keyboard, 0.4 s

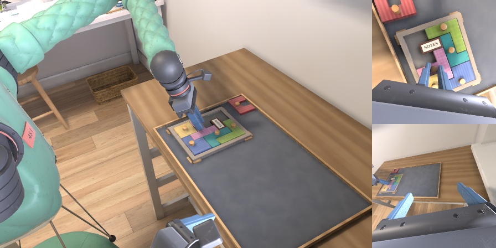R 28 460 276, 63 52 58, 65 6 -75, 110. L -23 656 808, 35 93 -4, -10 0 -99, 19. Camera 1460, -6 63 78, 100 9 0

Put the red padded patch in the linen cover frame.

L> r10 z9
